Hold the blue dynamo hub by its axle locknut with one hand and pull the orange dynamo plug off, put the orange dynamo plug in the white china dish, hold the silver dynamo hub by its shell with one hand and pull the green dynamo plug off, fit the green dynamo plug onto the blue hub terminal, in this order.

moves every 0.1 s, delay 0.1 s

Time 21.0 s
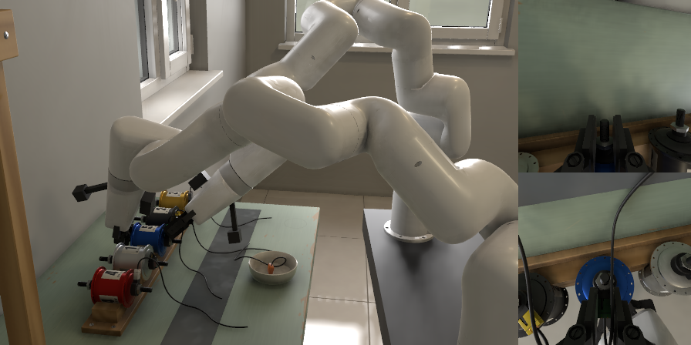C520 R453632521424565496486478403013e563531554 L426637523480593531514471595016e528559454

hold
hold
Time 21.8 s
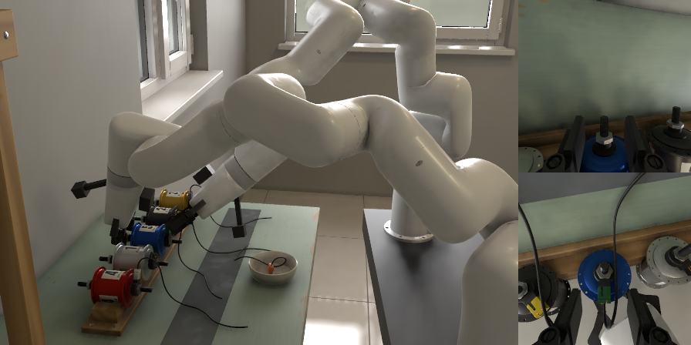C520 R457628521424565496486478404047e566529556 L426634522480593531514471595041e528558453

R525461502 L498461495
R520469502 L500459496
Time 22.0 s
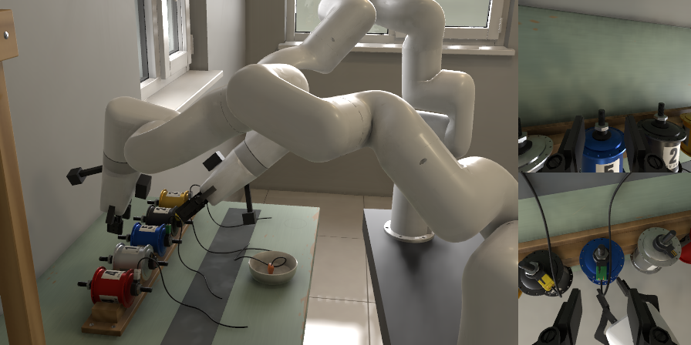C520 R462619522424565496486478404047e573525563 L425626521480593532514471595041e529555452

R513483501 L499461496
R506491500 L499472496
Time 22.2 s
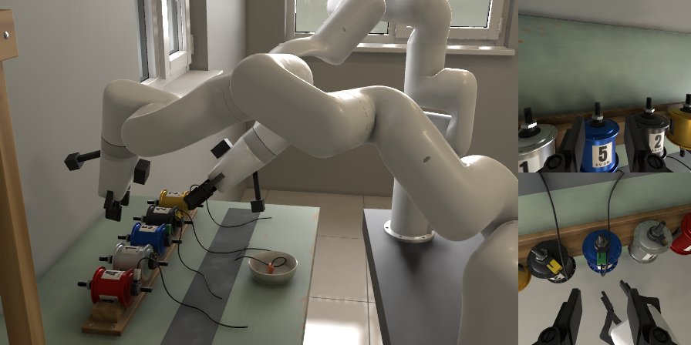C520 R466614522424565496486478403047e579522570 L425617520480593532514471595041e530553451

L500487498
L500495499
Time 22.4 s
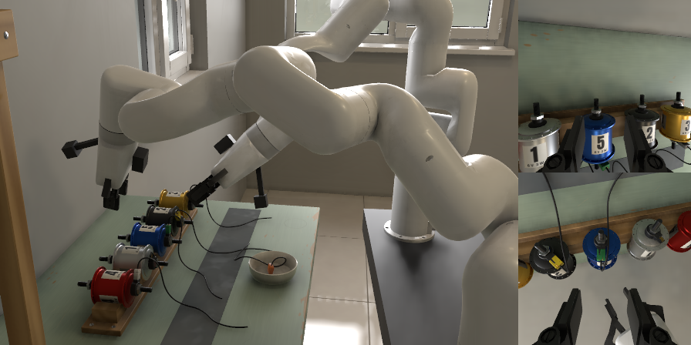C520 R467613522424565496486478403047e581522572 L425613520480593531514471595041e530552450

hold
hold
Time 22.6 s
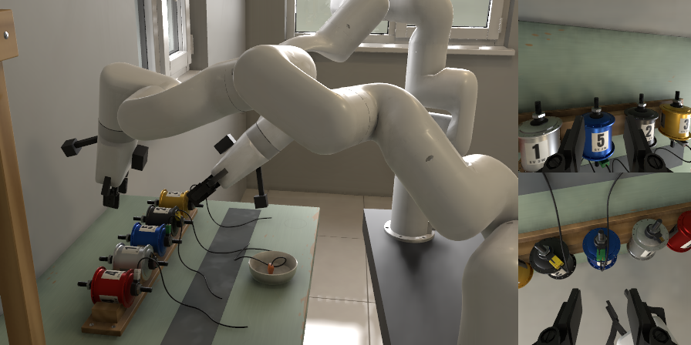C520 R467613522424565496486478403047e581522572 L424612520480593531514471595041e530552449

hold
hold
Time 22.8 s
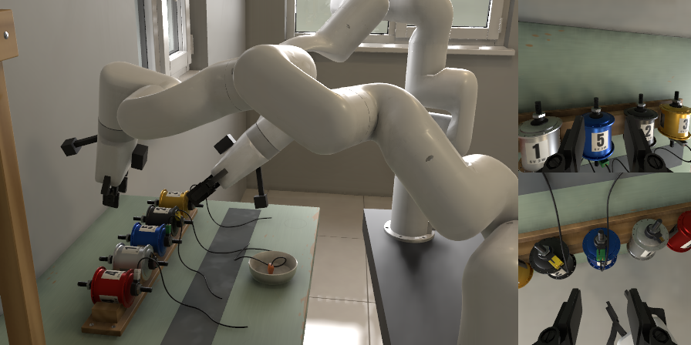C520 R467613522424565496486478403047e581522572 L424612520480593531514471595041e530552449

hold
hold
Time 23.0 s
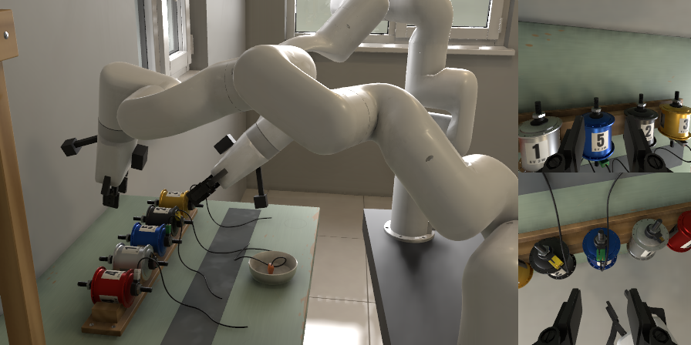C520 R467613522424565496486478403047e581522572 L424612520480593531514471595041e530552449

hold
hold
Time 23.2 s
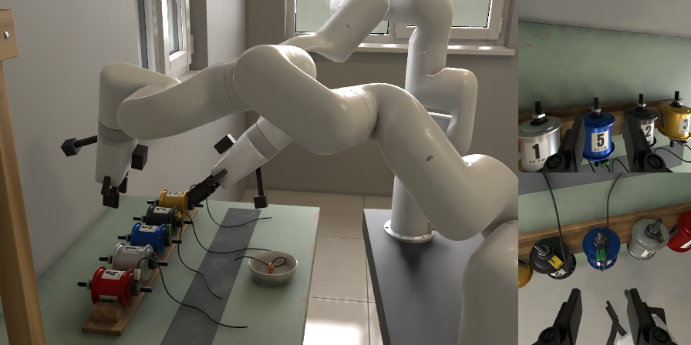C520 R467613522424565496486478403047e581522572 L424612520480593531514471595041e530552449

hold
hold
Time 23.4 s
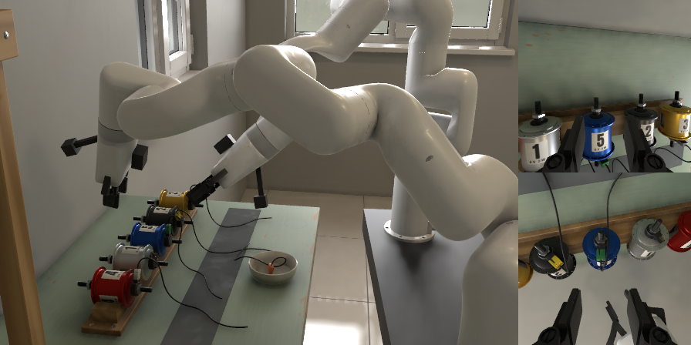C520 R467613522424565496486478403047e580522572 L424612520480593531514471595041e530552449

done
